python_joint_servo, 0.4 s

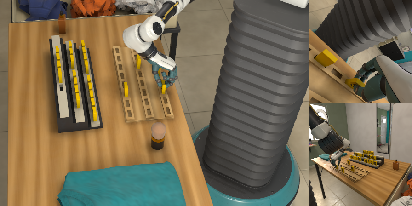R joints -3 30 97 69 -103 -125, 299 -293 54, 21 16 -97, -63 78 0, 8, tips 15 34 124, 24 57 125, 6 57 125, -10 40 66, -22 39 59. Torso joints 437. Base. Camera 1541 267 1322, -64 -30 -71, -48 87 6
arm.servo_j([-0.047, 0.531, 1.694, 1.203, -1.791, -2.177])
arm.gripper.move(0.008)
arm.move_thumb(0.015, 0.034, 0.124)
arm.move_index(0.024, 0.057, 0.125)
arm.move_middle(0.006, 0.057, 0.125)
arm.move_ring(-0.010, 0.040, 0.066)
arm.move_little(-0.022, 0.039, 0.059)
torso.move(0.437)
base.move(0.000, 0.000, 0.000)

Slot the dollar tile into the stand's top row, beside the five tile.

arm.servo_j([-0.057, 0.568, 1.743, 1.249, -1.790, -2.127])
arm.gripper.move(0.000)
arm.move_thumb(0.017, 0.048, 0.120)
arm.move_index(0.023, 0.052, 0.123)
arm.move_middle(0.006, 0.051, 0.123)
arm.move_ring(-0.010, 0.040, 0.061)
arm.move_little(-0.020, 0.039, 0.056)
